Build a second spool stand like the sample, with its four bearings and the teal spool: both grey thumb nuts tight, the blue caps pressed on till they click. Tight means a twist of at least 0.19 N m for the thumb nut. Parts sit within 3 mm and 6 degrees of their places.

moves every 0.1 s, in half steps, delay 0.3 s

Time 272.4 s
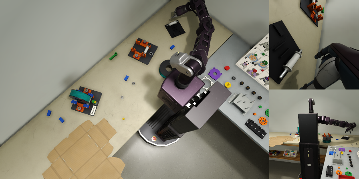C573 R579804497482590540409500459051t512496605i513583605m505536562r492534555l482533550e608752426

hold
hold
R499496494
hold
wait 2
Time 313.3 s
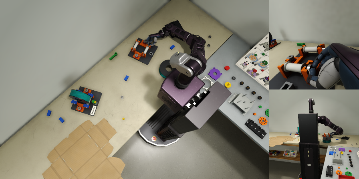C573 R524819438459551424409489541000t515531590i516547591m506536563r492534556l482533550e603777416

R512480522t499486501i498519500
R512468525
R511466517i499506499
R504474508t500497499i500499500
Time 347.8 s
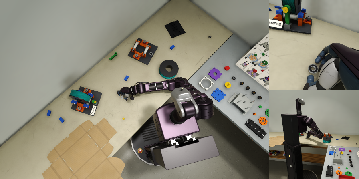C573 R474828337471587459419500558018t514517591i514560591m505537562r492534556l482533550e573791348

Ri501495500
Rt501503500i501495500
Rt500500499i500499499
R498502499t500504498i500496497m500500499r500500498l500500498
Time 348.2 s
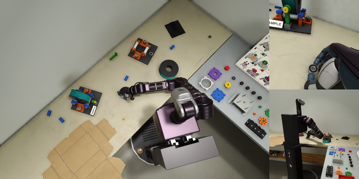C573 R474828336471587459419500558012t514521591i515555592m505537562r492534556l482533550e573791348

Rt500506497i501494496m500500497l501500498
R499502497t500503499i501497499r500500497
Rt500503499i501495499m500500497l501500498
R500502500m500500497r500500498
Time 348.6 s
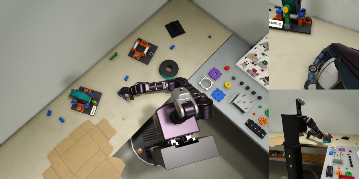C573 R474828337471587459419500558011t514522590i515553591m505537562r492534556l482533550e573791348

Rr500500498l500500498
Rt500503499i501493498m500500497r500500498l500500498
Rt500505498i501492497r500500498
R498504499t500506498i501492496m500500498r500500498l500500498
Rt500507497i501491495m500500498r500500498
R498502499t500508497i502490495m500500498r500501498l500501498
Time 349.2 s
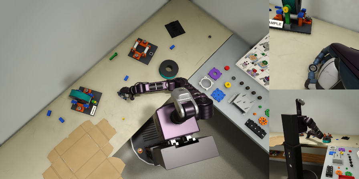C573 R474828336471587459419500558009t515523590i515553592m505537557r492533552l482533547e573791348

Ri502489495
Rm500501499
Rm500501499r499501499l500501499
hold
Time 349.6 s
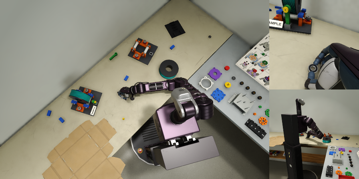C573 R474828336471587459419500558009t515523590i515553592m505537554r492534549l482533544e573791348

hold
R501472498
R502442504501500498500t500509496r500501499
R516436527512500493500t499506497i501492496
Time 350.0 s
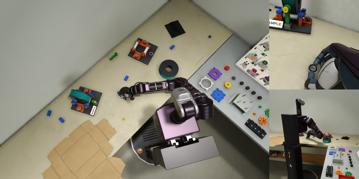C573 R474828337471587459419500558010t515523591i515553592m505538553r491535548l482535543e573791348

R532448553523500487500t500507497
R543464569530500484500t500508496i502491495
R546476576533500483500t501509496i502490495
R548482577535502483500t501507497i502491496
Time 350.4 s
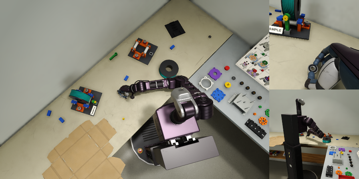C573 R474821337471587460419500558010t515523591i515553592m505538553r491535547l482535543e574788352

R548484577537502481500t500504498i501494497e526458534
R547486574534500482500t500503498e525458531
R547486574534500482500i501495497e525460528
R547486574534502482500
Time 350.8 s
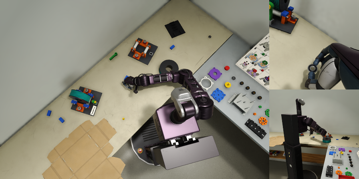C573 R485814355483597484419495558009t514523591i515553592m505538553r491536547l482535543e579780360

R546484576534502482500
R546486576534500482500
R547486574534500482500
R547486574534502482500
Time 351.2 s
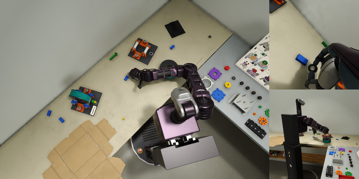C573 R496811372495600508418491557010t514524591i515553592m505538553r491536547l482535543e584772365

R547488574534502482500
R546488576535500483500e525474509
R546486576535500483500
R547486574534502482500
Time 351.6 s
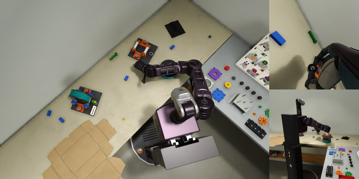C573 R505808386506595529418489555010t514524591i515553592m505538553r491536547l482535543e589766368

R547488574534502482500
R546488576534502484500
R546488576534500484500
R544488572533500483500t500504498i500493497e516488501
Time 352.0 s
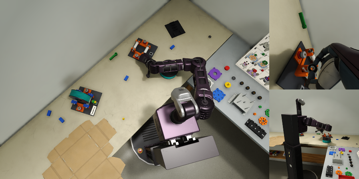C573 R516805405520582554416486553009t514524591i515553592m505538553r491536547l482535543e594761370

R543490569531502482500t500505498i501492497e512490500
R537490560529502485500t500504498i501493497e507496500
R530494549524500489500t500503498i501495498e508500498
R519494529514500493500
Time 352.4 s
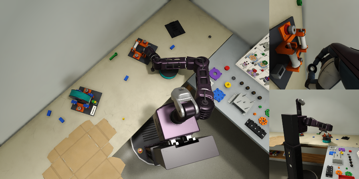C573 R525803420528567569415484550009t514524591i515553591m505538553r491536547l482535543e598759370

hold
hold
hold
hold
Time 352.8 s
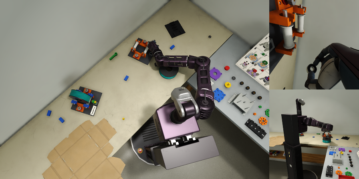C573 R533801433534549580414483547009t515523591i515553592m505538553r491536547l482535543e600759370

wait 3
B498504500
B491514502
B483527504
B477537505
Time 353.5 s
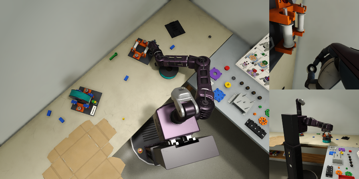C573 R533800433534549580414483547009t515523591i515553592m505538553r491536547l482535543e600759370

B474542506
B475541506
R502502501 B481532504
B489518502
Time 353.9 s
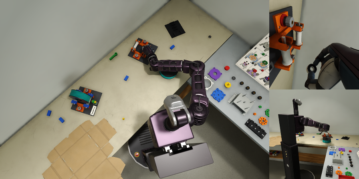C573 R521800422533549581413483546009t515523591i515553592m505538553r491536547l482535543e590759362

hold
hold
hold
hold
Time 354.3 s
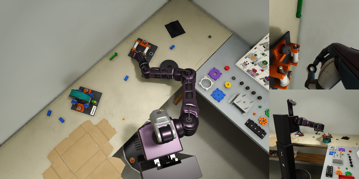C573 R509800411533549581412483545009t515523591i515553592m505538553r491536547l482535543e578759351

hold
hold
hold
hold
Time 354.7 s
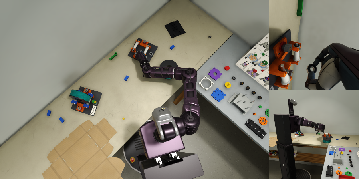C573 R511801413533549581413483545009t515523591i515553592m505538553r491536547l482535543e578759351

R498516499
R498532499
R498538499
R498530499502500501500
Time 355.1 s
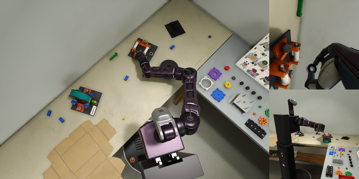C573 R511801413533549581413483545009t515523591i515553592m505538553r491536547l482535543e578759351

R498518499
hold
R499500497
hold
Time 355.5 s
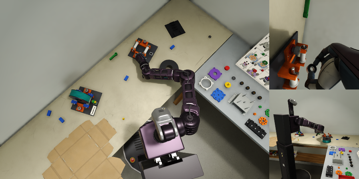C573 R510808413532549581413483546009t515523591i515553592m505538553r491536547l482535543e577763349

hold
R498512499502510494500
R497526501502518487500
R496534499503522485500
R498532499504520486500m500500501
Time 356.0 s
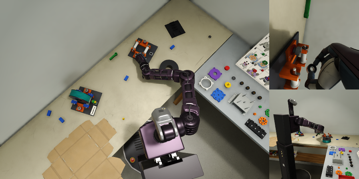C573 R511808413532549581413482545009t515523591i515553592m505538553r491536547l482535543e576764349

R500530500504512491500t500504497
R501524503501504496500t500503498
R502514501
hold
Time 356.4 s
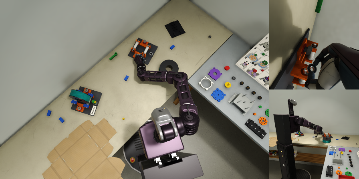C573 R511815413547544576418489557009t515523591i515553592m505538553r491536547l482535543e568768348

hold
hold
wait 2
R498498499
hold
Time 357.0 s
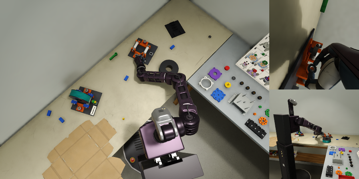C573 R511818414550543576419491558009t515524591i515553592m505538554r491536547l482535543e565770347

R498498499
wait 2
R500498500503502499500
R502498504506500502500e497498501
R503498507508500503500e499498502
R504498508
R504498508
R504496508
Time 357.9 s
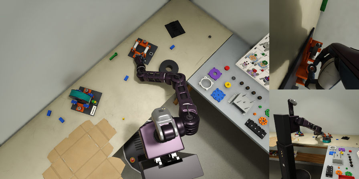C573 R512818415550542576419489558009t515524591i515553592m505538554r491536547l482535543e565770347

R503496507
R503498507
R503498507
R499498497t499504497i501494498
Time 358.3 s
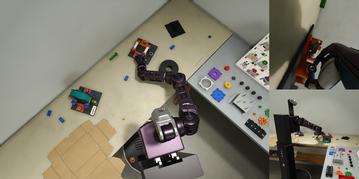C573 R513818417550540577420488558009t515523591i515553592m505538554r491536547l482535543e565770347

Rt499505497m500500499
hold
Ri501493497
hold
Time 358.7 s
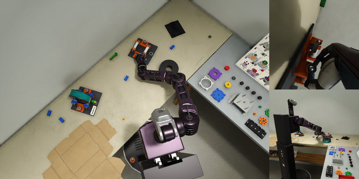C573 R513817417549540577420488558009t515523591i515553592m505538554r491536547l482535543e565769347

hold
Ri501494497
Rt500502499i501497499
Rt500499500i500501500
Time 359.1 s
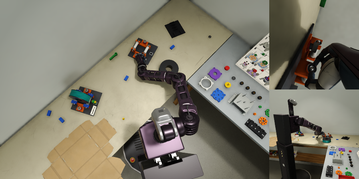C573 R513818417549540577420488558009t515524591i515553592m505538553r491536547l482535543e565769347

Rt500497500i500503500
Rt499495501i499505500
Rt499496500i499505500
hold
Ri499503500
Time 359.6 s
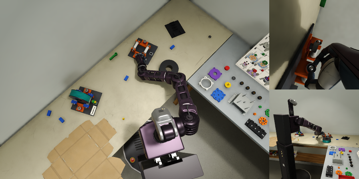C573 R513818417549540577420488558011t515523591i515554592m505538553r491536547l482535543e565769347

hold
R497500493500494500500
R495498485501484498500i500501501
R497498483503484499500i500501500m500499503r500500501l500500501
Rm500500505r500499503l500499503
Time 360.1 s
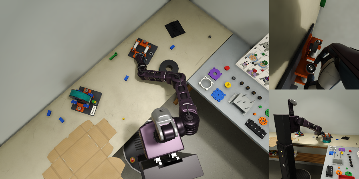C573 R513818417549540577420488558017t514519591i514559591m505538553r491536547l482535543e565769347

Ri500500499m500500505r500497504l501498504
Ri500499500m500500505r500499505l501499504
Rm500499504l500500503
Rt501508500i501492500m500499504r500500504l500500504
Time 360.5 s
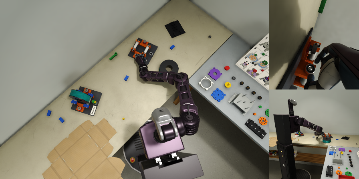C573 R513817415543539581415487551017t514519591i514560592m505537555r491535548l482534544e569769347

Rt500506500i500498500r500500503
Rt501506498i501495498m500500501r500500501l501500501
Rt500503500i500495500m500500501r500500501
Rt500506500i500496500
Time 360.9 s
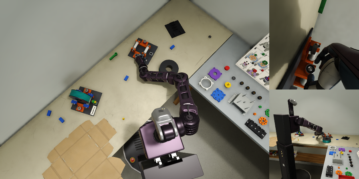C573 R512818415543539581415487551015t514520591i514558592m505537561r491534553l482533548e569769347

Rt500503501i500496501
Rt500501500i500496500
Rt501500500l500500501
Rt500501500
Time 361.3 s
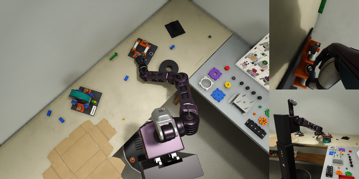C573 R512818415543539581415487551005t514527590i515552591m505536562r492534555l482533550e569769347

Rt501503498i501496498m500500499l500499500
Rt499500500i500499500m500501500
Rt500503498i500496498l500500499
R498498499t500499501i500501501m500500501l500501500
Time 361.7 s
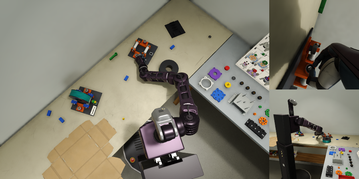C573 R512818415543539581415487551001t515529591i515549592m505536562r492534556l482533550e569769347

R501498503t500501501l500500501
R503498507l500500501
R503498509
R504498508
R505498511
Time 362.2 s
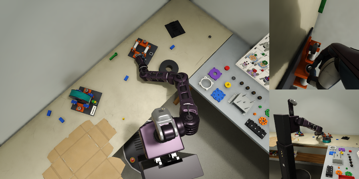C573 R513818416543540581415487551000t515530590i516547591m505536563r492534556l482533550e569769347

R499500497i499501501
Rt500499501
hold
hold
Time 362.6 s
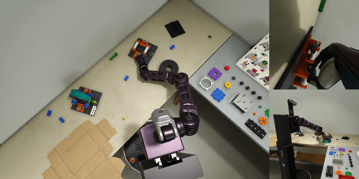C573 R513817417543540581415487551000t515531590i516547591m505536563r492534556l482533551e569769347

hold
Ri500501500
R500498500498508499500
R499498502497520501500
hold
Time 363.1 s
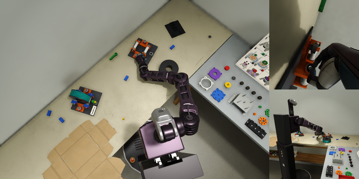C573 R513817416543539581415487551000t515531590i515548592m505536563r492534556l482533551e569769347

R500500500500494500500
R502500501503474499500
R503500499504468498500i499501501
hold
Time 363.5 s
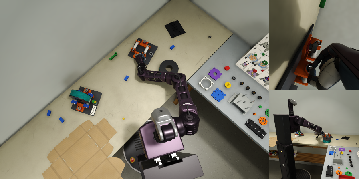C573 R513817417550541577420488559000t515531591i516548591m505536563r492534556l482533551e566770347

R499500502500506500500t499500501
R499498502499524502500
R497498501496532502500
hold
